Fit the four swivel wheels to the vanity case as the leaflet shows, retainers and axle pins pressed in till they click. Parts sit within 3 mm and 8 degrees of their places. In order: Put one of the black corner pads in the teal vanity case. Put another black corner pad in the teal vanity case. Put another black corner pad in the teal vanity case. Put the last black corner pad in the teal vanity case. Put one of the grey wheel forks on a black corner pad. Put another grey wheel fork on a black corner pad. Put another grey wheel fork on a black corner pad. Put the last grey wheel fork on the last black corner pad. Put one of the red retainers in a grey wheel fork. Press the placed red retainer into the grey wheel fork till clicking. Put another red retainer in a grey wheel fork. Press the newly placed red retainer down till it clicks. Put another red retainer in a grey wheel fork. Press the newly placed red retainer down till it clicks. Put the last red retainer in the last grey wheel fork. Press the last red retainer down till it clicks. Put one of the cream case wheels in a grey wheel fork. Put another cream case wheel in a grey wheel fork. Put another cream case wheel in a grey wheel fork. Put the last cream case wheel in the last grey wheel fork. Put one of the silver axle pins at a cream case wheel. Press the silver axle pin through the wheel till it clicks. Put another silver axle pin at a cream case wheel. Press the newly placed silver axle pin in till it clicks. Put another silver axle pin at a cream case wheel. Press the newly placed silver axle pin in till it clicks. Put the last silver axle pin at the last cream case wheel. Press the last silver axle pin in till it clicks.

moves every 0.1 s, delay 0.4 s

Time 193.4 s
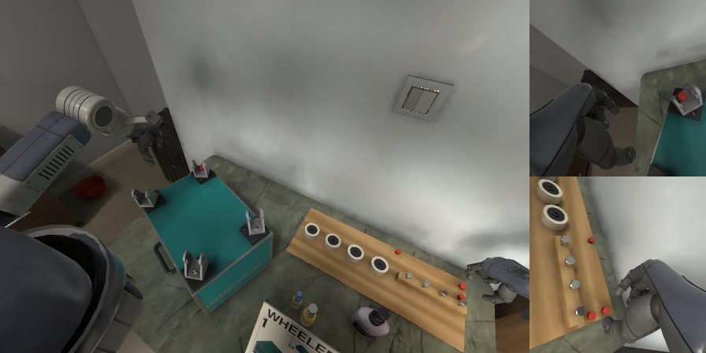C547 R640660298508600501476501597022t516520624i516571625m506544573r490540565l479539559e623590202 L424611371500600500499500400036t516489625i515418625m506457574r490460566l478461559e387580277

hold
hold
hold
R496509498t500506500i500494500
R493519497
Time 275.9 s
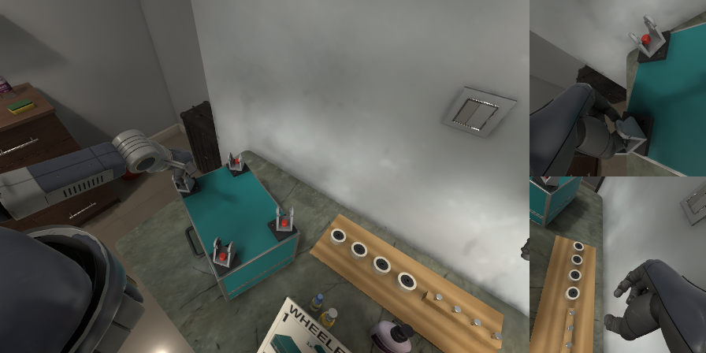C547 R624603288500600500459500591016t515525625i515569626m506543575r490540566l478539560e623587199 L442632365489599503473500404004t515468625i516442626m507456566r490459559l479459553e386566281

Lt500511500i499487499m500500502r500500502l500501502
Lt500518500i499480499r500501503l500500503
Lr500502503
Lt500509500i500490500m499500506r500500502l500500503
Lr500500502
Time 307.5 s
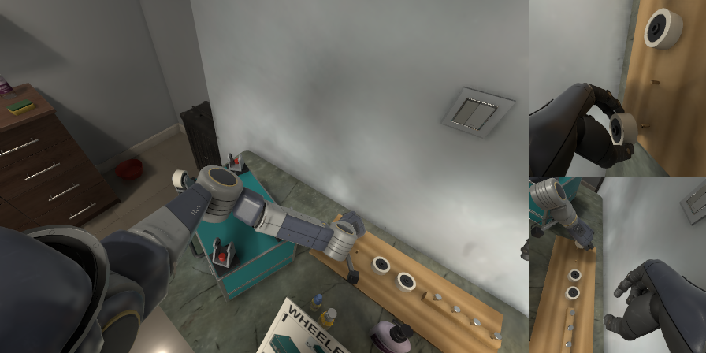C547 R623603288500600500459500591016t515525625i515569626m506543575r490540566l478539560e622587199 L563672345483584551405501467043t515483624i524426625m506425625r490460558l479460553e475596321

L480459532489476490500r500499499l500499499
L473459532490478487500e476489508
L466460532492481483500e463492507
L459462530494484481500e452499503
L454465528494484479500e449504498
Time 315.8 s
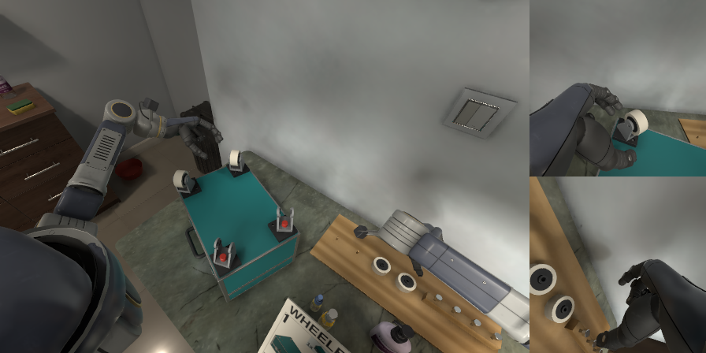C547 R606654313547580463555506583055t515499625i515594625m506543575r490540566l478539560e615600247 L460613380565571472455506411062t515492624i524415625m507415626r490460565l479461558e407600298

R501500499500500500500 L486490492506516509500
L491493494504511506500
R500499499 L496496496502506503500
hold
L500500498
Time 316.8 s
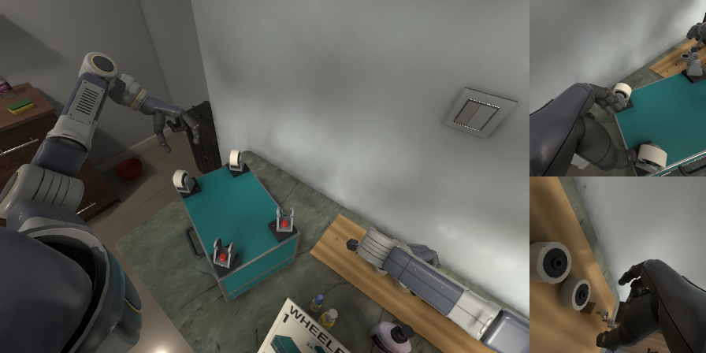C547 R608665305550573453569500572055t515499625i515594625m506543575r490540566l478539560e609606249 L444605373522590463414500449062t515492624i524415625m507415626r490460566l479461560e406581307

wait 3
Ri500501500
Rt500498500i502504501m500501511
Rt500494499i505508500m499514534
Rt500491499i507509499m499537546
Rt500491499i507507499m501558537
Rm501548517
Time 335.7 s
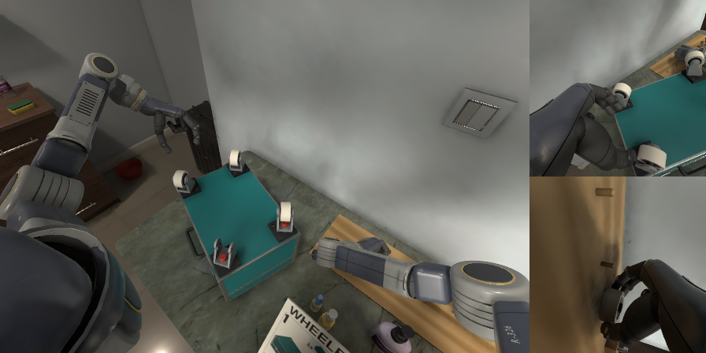C547 R592681320569561461549500587047t515514625i524576626m506575626r490540566l479539559e590601274 L444605373522590463414500448062t515492624i524415625m507415626r490460566l479461560e406582307

Rt503532492i498483497m500483495r500500497l501500498
Rm500483495r500500497l501501498
Rt502531492r500500497l501501498
R500498499r500500497l500500498
R500490498l500500498
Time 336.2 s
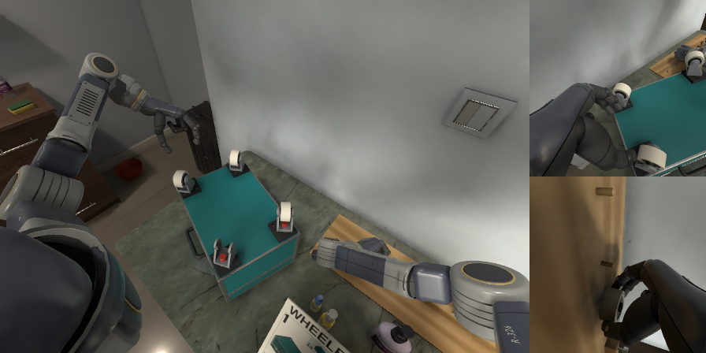C547 R591681320569561461549500587043t515517624i523575625m506574625r490540563l479539557e590601274 L444605373522590463414500448062t515492624i524415625m507415626r490460566l479461560e406582307

R499479498500500501500r500501497l500500498
R494467498502501504500
R487458497503501509500e521478499
R480451497504501514500t503532491r499501499l500501499
R474449496505501518500
R471449495506501520500
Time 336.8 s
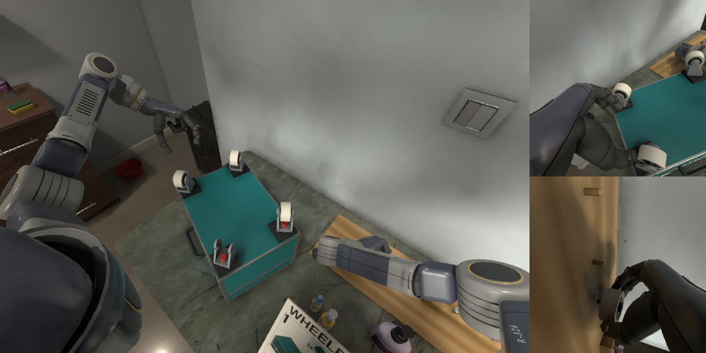C547 R591677319569562462548501587043t515516624i523575625m506573625r491540559l479540553e592599273 L444605373522590463414500448062t515492624i524415625m507415626r490460566l479461560e406582307

R471450495506501520500r500501499l500501499e516485492
R469452495506501520500e512488494
R465455495506501521500e506495496
R461460495506501521500e502501498
R458464495506501522500e498501502
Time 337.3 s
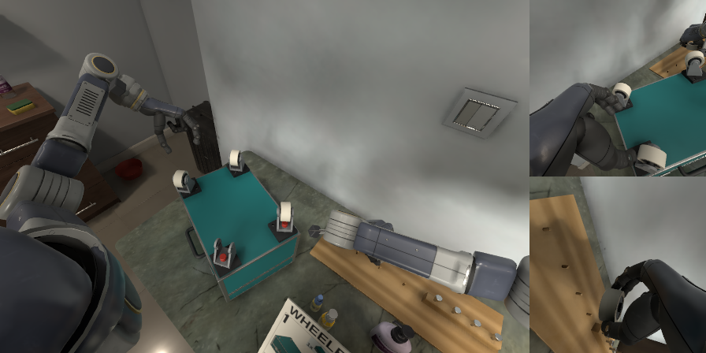C547 R580655318552579466549506587043t515516624i523575625m506573625r490542557l479541552e605589270 L444605373522590463414500448062t515492624i524415625m507415626r490460566l479461560e406582307

R455470494506501522500e496495506
R452475494506501521500e494497508
R449482493506500521500e489508507
R448487493506500521500e485517506
R447489493506501521500e482519506
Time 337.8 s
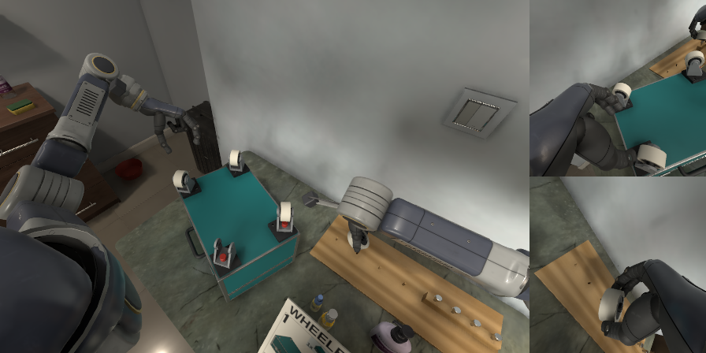C547 R557630316512597477545515588043t515516624i523575625m506573625r490542556l478542551e608586268 L444605373522590463414500448062t515492624i524415625m507415626r490460566l479461560e406582307

R447491493506501520500e481519506
R447492493506501520500e480520505
R447492493506501520500e479519505
R450492494506500519500e476523502
R455492494505500517500e477523499
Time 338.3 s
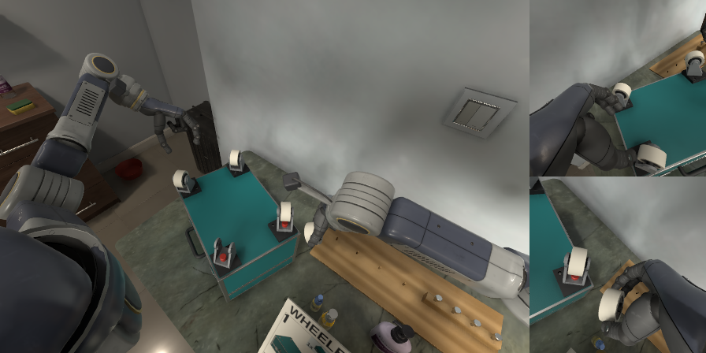C547 R528620314474596488539522589043t515516624i523575625m506573625r490542556l478542551e601590272 L444605373522590463414500448062t515492624i524415625m507415626r490460566l479461560e406582307

R465494495504500514500e482517498
R476496496503500510500e489510499
R489498497
hold
hold
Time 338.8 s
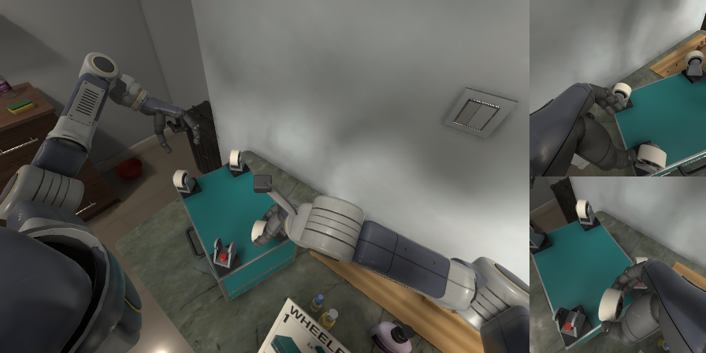C547 R499615311442582497532525591043t515516624i523575625m506573625r490542556l478542551e589601274 L444605373522590463414500448062t515492624i524415625m507415626r490460566l479461560e406582307

R501500499
R500500498500500501500
R495501498501500503500
R490501497502500506500
R484503496503500509500
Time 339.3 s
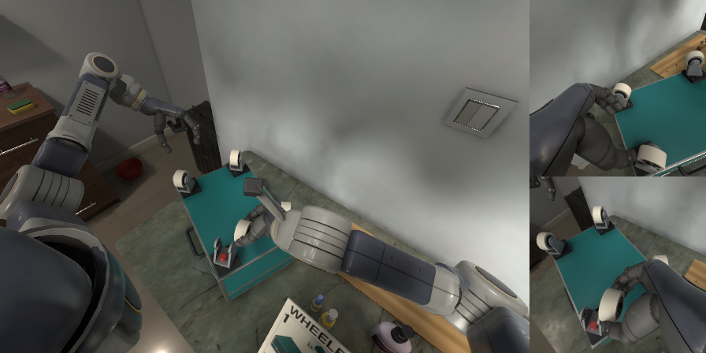C547 R492614310435576499530526592043t515516624i523575625m506573625r490542556l478542551e586604274 L444605373522590463414500448062t515492624i524415625m507415626r490460566l479461560e406582307

R481503495504501511500
R482503495504500510500
R487502496503500508500
R494504497502500505500
R499507498e502503494
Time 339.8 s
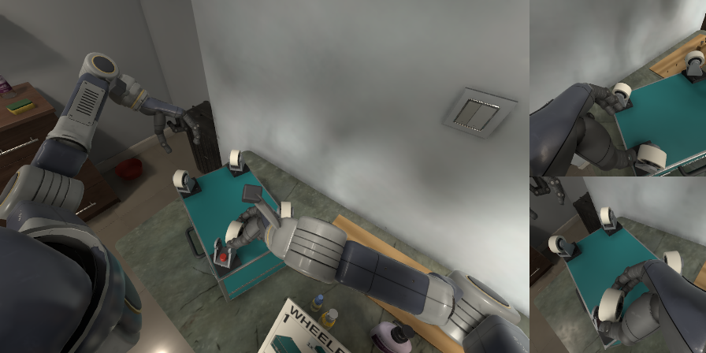C547 R486615310428569502527526593043t515516624i523575625m506573625r490542556l478542551e585608271 L444605373522590463414500448062t515492624i524415625m507415626r490460566l479461560e406582307

R501508499
R501507499
R500504499t502532492i499484496r500501500
R500501498
hold
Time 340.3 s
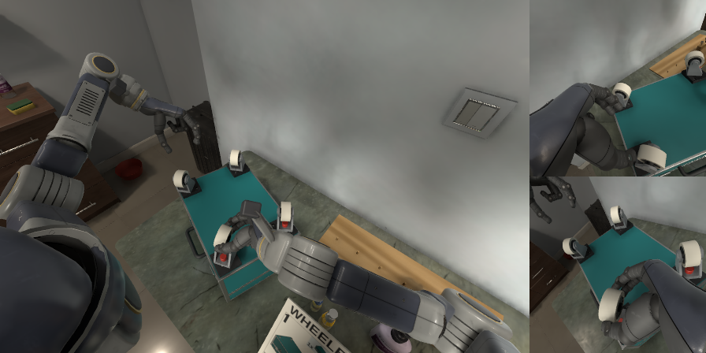C547 R481618309421561504524525594043t515516624i523575625m506573625r490542556l478542551e583614266 L444605373522590463414500448062t515492624i524415625m507415626r490460566l479461560e406582307

hold
hold
hold
R501499499
hold
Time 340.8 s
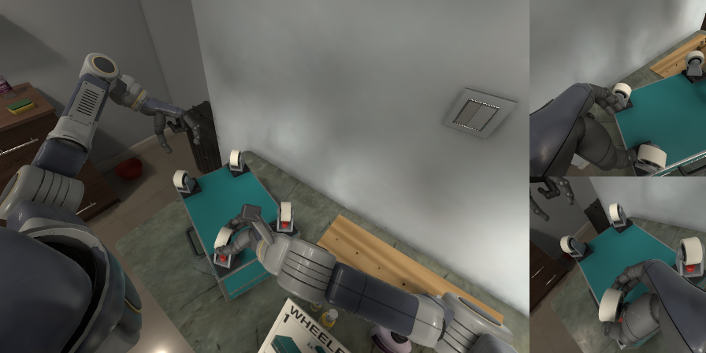C547 R481619309421561504524525594043t515516624i524574625m506573625r490543556l478542551e584615265 L444605373522590463414500448062t515492624i524415625m507415626r490460566l479461560e406582307

hold
R501500498
R501502498499500499500
R501503498
R502502499
hold
R502500498
R501500498499500498500
R499500499498500493500
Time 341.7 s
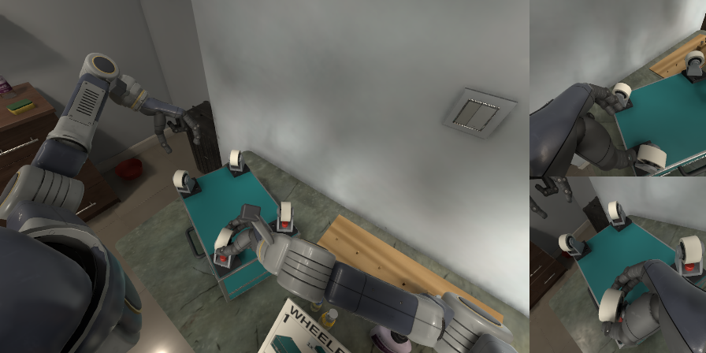C547 R481620309422562504525526593043t514516624i524574625m506573625r490543556l478542551e584615265 L444605373522590463414500448062t515492624i524415625m507415626r490460566l479461560e406582307

R497500500497500490500
R497499500497500490500t504533492
R498499499498500493500
R500501499
R501503499e501498501
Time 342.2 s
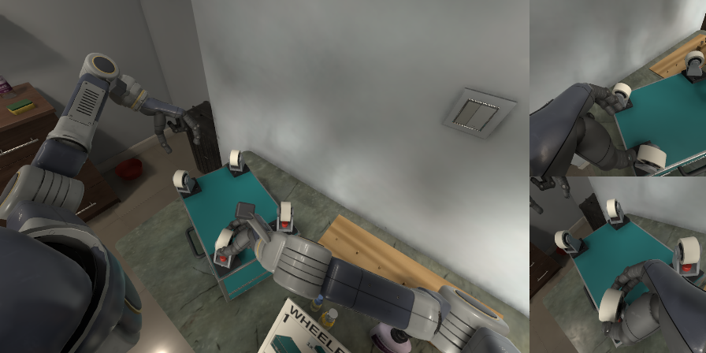C547 R481621309426567502526526593043t515516624i524574625m506573625r490543556l478542551e582613267 L444605373522590463414500448062t515492624i524415625m507415626r490460566l479461560e406582307

R501504499
R501505499
R501505498
R500505498
R500505499
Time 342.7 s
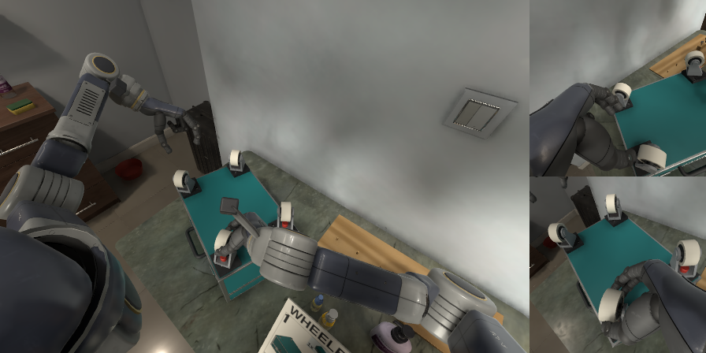C547 R480622309432573501529526592043t515516625i524574625m506573625r490543556l478542551e579609273 L444605373522590463414500448062t515492624i524415625m507415626r490460566l479461560e406582307

R501505499
R501505498
R501504498
hold
hold
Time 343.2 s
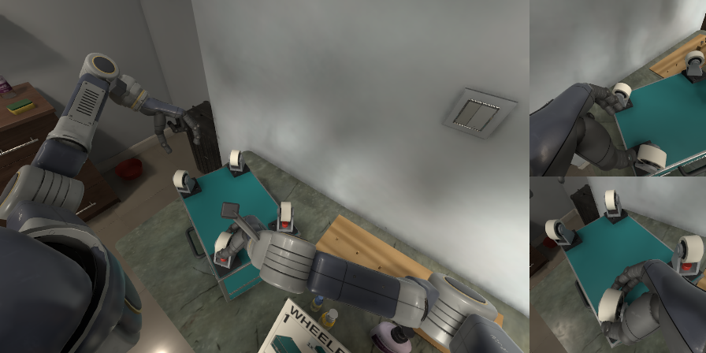C547 R480625309432573501529526592043t515516625i524574625m506573625r490543556l478542551e579611272 L444605373522590463414500448062t515492624i524415625m507415626r490460566l479461560e406582307

Rt503530493i498486497m499486496
Rt501514498i499494499m500494498
Rt500499500i500501500m501500500
Rt500498500i500502500m500502500
Rt500497500i500503500m500503500
Rt500497500i500504500m500504500
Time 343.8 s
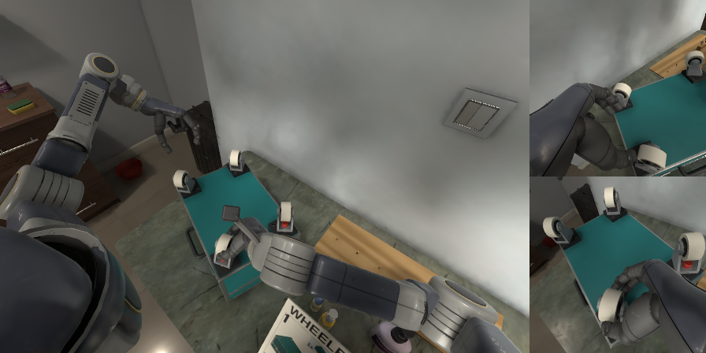C547 R481627309432573500529526592043t515515625i524574625m506573625r490543556l478542551e580612271 L444605373522590463414500448062t515492624i524415625m507415626r490460566l479461560e406582307

Rt500493500i500509500m500509500r500499502l500499501
Rt500495500m500509500r500500504l501498505
Rt500497500i500505500r500499505l500499504
Rt500501500r500499503l500499503
Rr500497504l501498503
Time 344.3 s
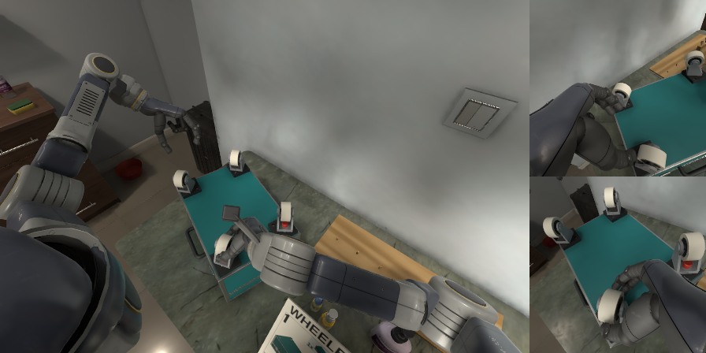C547 R481627309432573501529526592049t515512625i524577625m506576625r490543556l478542551e580612271 L444605373522590463414500448062t515492624i524415625m507415626r490460566l479461560e406582307

Rr500498504l501498503
hold
Rr500500502
Rr500500502l500501501
R504493499
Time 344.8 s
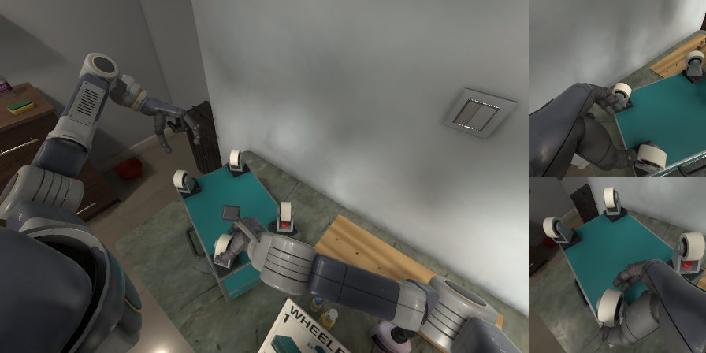C547 R481627309432573501529526592062t515508625i524585625m506585625r490541562l478539556e580611271 L444605373522590463414500448062t515492624i524415625m507415626r490460566l479461560e406582307

R509485499l500501501
R521480498500500498500e513490503
R533478497500500496500e522487501
R545486497500500494500e529490492
R553498496500499491500e535494482
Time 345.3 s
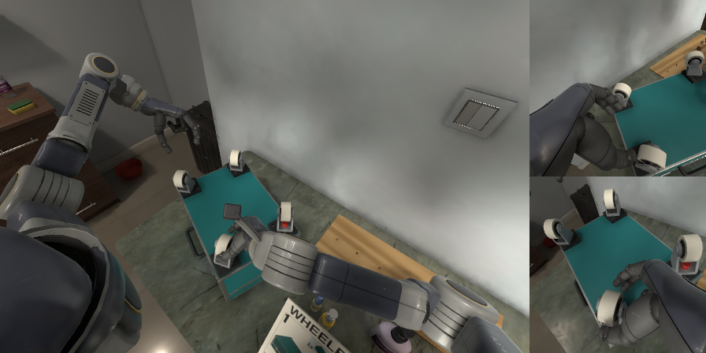C547 R482625309432573501529526592062t515508625i524585625m506585625r490540566l479539559e580611271 L444605373522590463414500448062t515492624i524415625m507415626r490460566l479461560e406582307

R557504495500499489500e536495476
R558506495500499488500e535494472
R557506495500499488500e534492470
R557506495500499488500e533491468
R558506495500500488500e530490465
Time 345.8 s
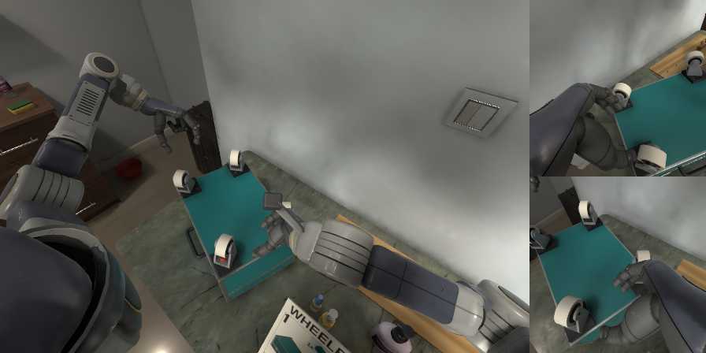C547 R504619308440580501531522592062t515508625i524585625m506585625r490540566l479539559e593607267 L444605373522590463414500448062t515492624i524415625m507415626r490460566l479461560e406582307

R558506495500500488500e527489463
R557506496500499488500e525487462
R557507496500499489500e521487460
R557507496500500489500e518487460
R557506495500500488500e514487461
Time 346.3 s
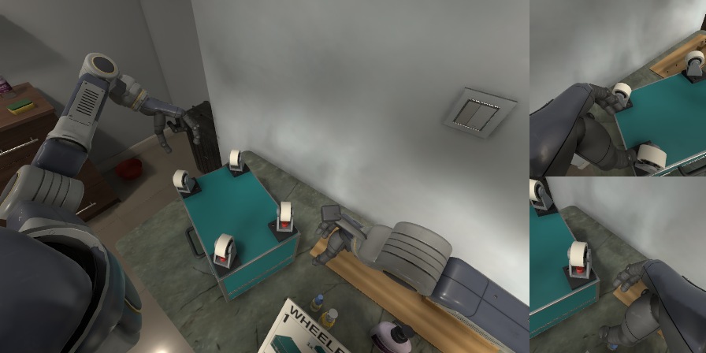C547 R536623306459591500534515593062t515508625i524585625m506585625r490540566l479539559e611603250 L444605373522590463414500448062t515492624i524415625m507415626r490460566l479461560e406582307

R557506495500499488500e511486462
R557506496500499488500e508486465
R555506496500500489500e505488468
R551506496500500490500e503489472
R541505496500500492500e502491479
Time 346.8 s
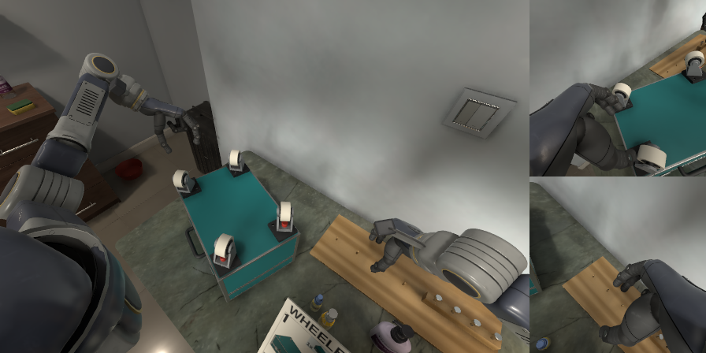C547 R568627305480598500535507593062t515508625i524585625m506585625r490540566l479539559e622596228 L444605373522590463414500448062t515492624i524415625m507415626r490460566l479461560e406582307

R530503497500500494500
R517502498500500496500
hold
hold
hold
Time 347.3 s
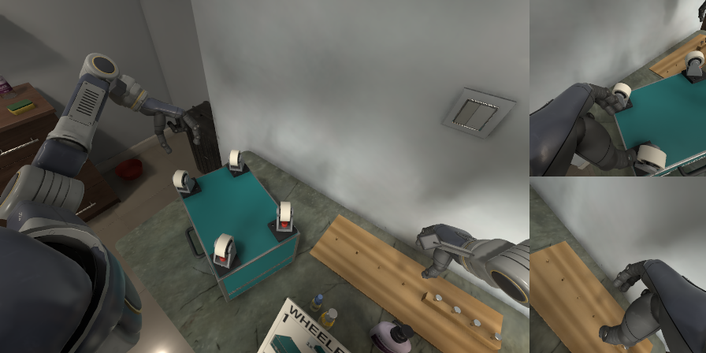C547 R593630304496600500536502593062t515508625i524585625m506585625r490540566l479539559e625590211 L444605373522590463414500448062t515492624i524415625m507415626r490460566l479461560e406582308

hold
hold
hold
R499499500
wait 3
B500500498
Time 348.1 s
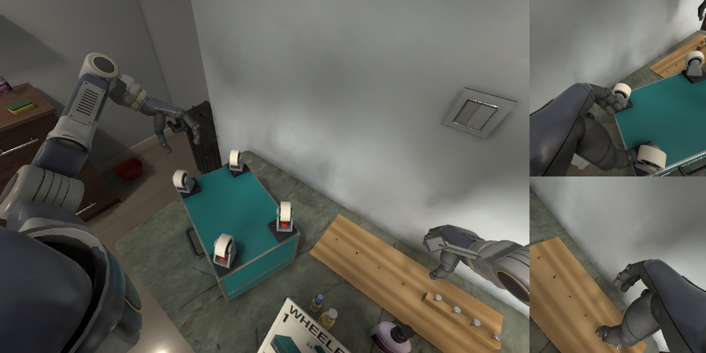C547 R597630303500600500536500593062t515508625i524585625m506585625r490540566l479539559e625589209 L444605373522590463414500448062t515492624i524415625m507415626r490460566l479461560e406582308

B501500487
B503499470
B505498453
B506497442
B506497438
B506498441
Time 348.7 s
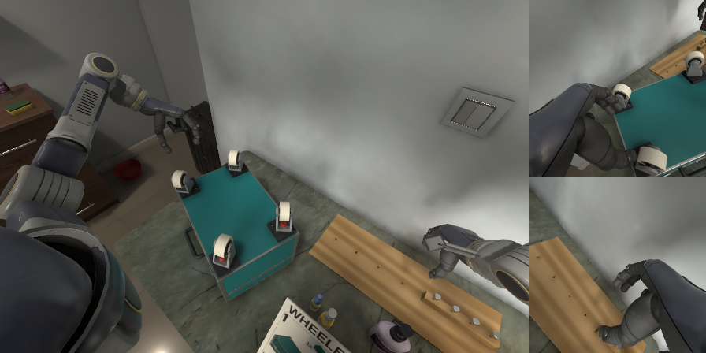C547 R597630304500600500536500593062t515508625i524585625m506585625r490540566l479539559e625589210 L444605373522590464414500448062t515492624i524415625m507415626r490460566l479461560e406582308

B505499450
B504499463
B502499481
hold
hold
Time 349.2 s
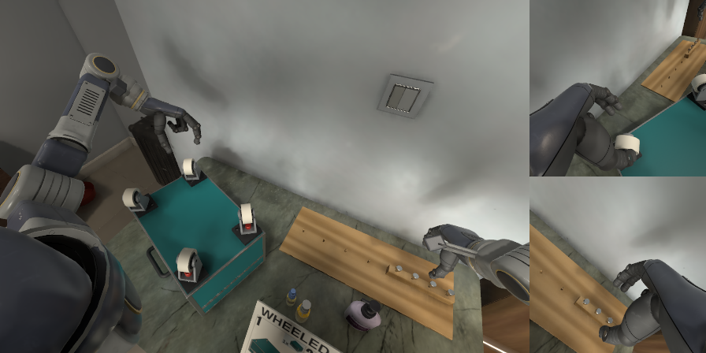C547 R597631304500600499536501593062t515508625i524585625m506585625r490540566l479539559e624589209 L444605373522590463414500449062t515492624i524415625m507415626r490460566l479461560e405582307

hold
hold
hold
R504506501498502497500t500501500i500498500m500498500
R507512503497505494500t500504500i500495500m500495500
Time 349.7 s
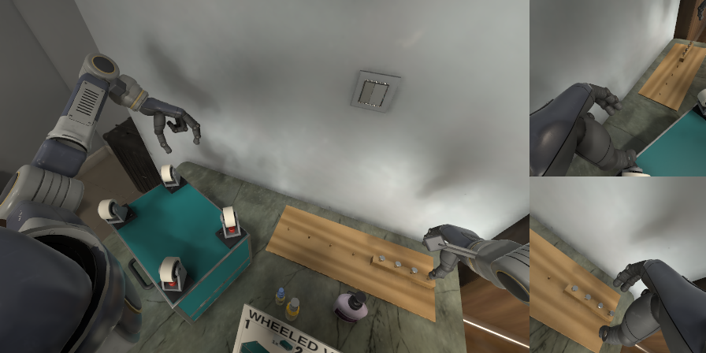C547 R597630304500600500536500593062t515508625i524585625m506585625r490540566l479539559e625589209 L444605373522590463414500448062t515492624i524415625m507415626r490460566l479461560e405582307

R511520505494508491500i500495500m500495500
R515527508492510487500t500504500i500495500m500495500
R518533510491512484500t500504500i500496500m500496500
R520536511490514483500t500504500m500497500e494506547
R519534510490513483500t500500499i500499500m500499500e491506546
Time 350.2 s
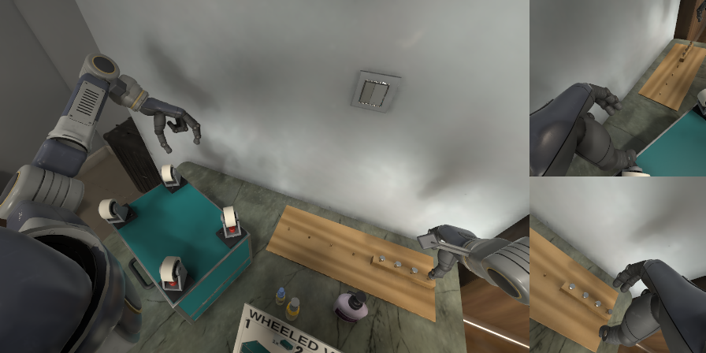C547 R599633305504600497539501592059t515509625i524583625m506583625r490540566l479539559e625590213 L444605373522590463414500448062t515492624i524415625m507415626r490460566l479461560e406582308

R517530509491511485500t500508499i500495500m500495499r500501499e488507541
R513523507494509489500t500502500i500499500m500499500
R509515504496506492500t500509499i500496499m500496499l500500499
R505508501498503496500t500498500i500502500m500502500l500500501
Rr500500501l500500501
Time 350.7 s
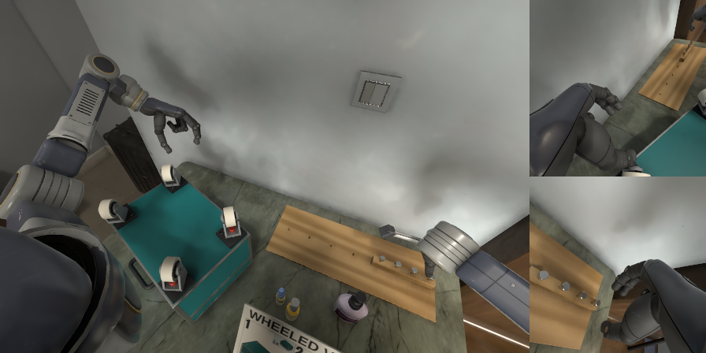C547 R609650309529593476559502581047t515515624i524577625m506577625r490540566l479539559e622593234 L444605373522590463414500448062t515492624i524415625m507415626r490460566l479461560e406582307

hold
hold
R498509501t500504500i500496500m500496500
R496519503i500495500
R495526505t500505500i500495500m500496500
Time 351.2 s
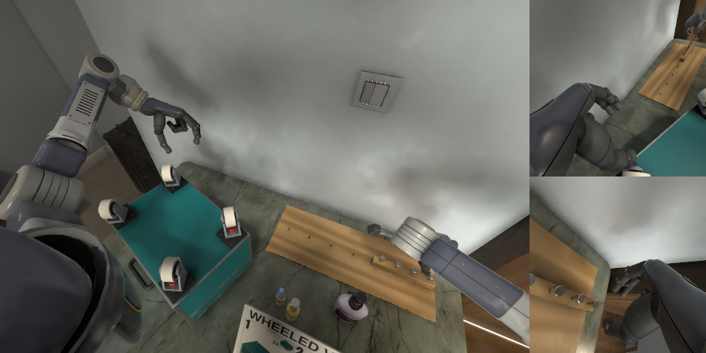C547 R614658311537587466567500574040t515520624i524575625m506575625r490541565l478539559e619595243 L444605373522590463414500448062t515492624i524415625m507415626r490460566l479461560e406582307

R495528505t500504500i500495500m500496500e490510509
R496526502i500495500m500496500e491509507
R499520500t500503500i500495500m500496500e493507504
R500512499t500503500i500495500m500496500
Rt499503500i500495500m500496500
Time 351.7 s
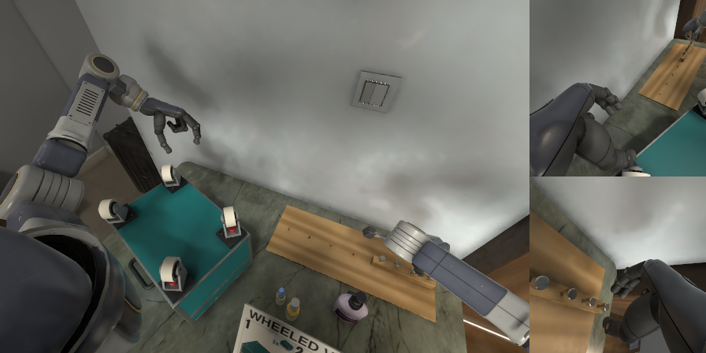C547 R612665313537587466567500574036t515521624i524572625m506573625r490541566l478539560e616599245 L444605373522590463414500448062t515492624i524415625m507415626r490460566l479461560e406582307

Rt499503500i500495500m500496500
Rt500503500i500495500m500496500
Rt500504500i500495500m500496500
Rt500504500i500495500m500496500
Rt500504500i500495500m500496500
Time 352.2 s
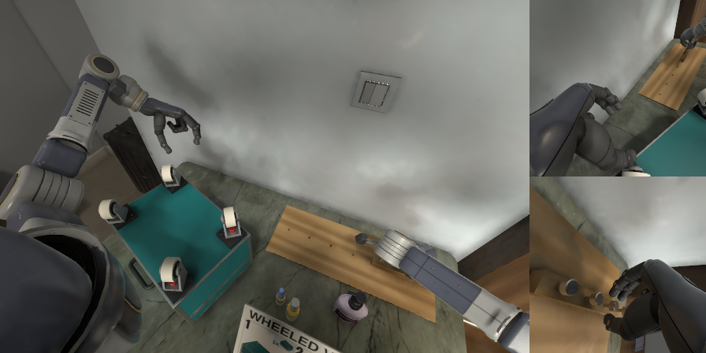C547 R611674314537587466567500574025t515525624i524564625m506567625r490541566l478539560e613602247 L444606373522590463414500448062t515492624i524415625m507415626r490460566l479461560e406582307

Rt500504500i500494500m500496500
Rt500499500i500499499m500496500
Rm500496500
Ri499500499m500495500
Rt500502500m500501500
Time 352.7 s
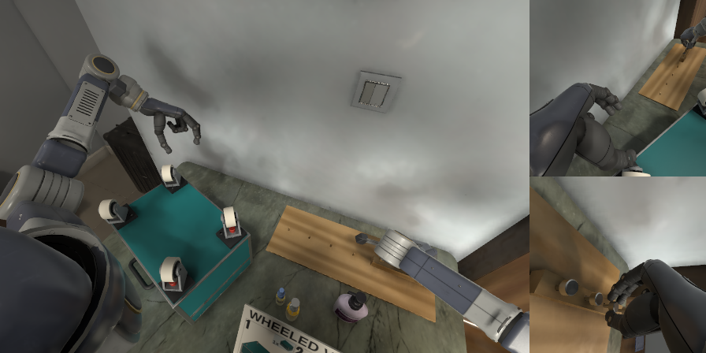C547 R611674314537587467567500574014t515530624i524558626m506561625r490541566l478539560e613602247 L444606373522590463414500448062t515492624i524415625m507415626r490460566l479461560e406582307

Rt501511497i499496499m500497498r500500499l501500499
Rt502519494i498492497m499494496r500500497l501500497
Rt502519494i498491497m499491496
Ri498490497r500500497l501500497
Rm500491496r500500497l501500497
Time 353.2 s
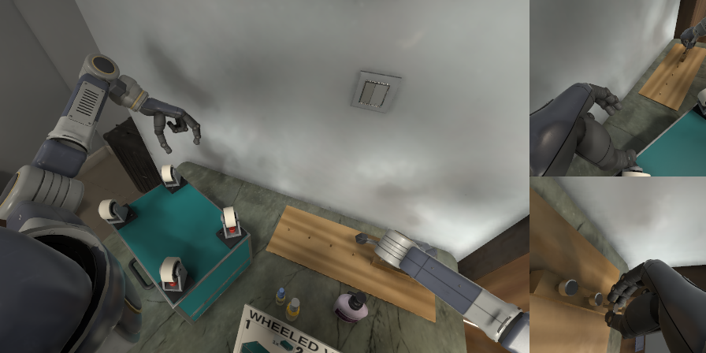C547 R611674314537587467567500574012t515529624i524556625m506556626r490541566l478539560e613602247 L444606373522590463414500448062t515492624i524415625m507415626r490460566l479461560e406582307

Rt501518494i498490496
Rm500491495r500500497l500500498
R500499498t501519494r499500497l500500498
R500492498t502520493m499490495l500500498
R500484499i498490496r500501497l500501498
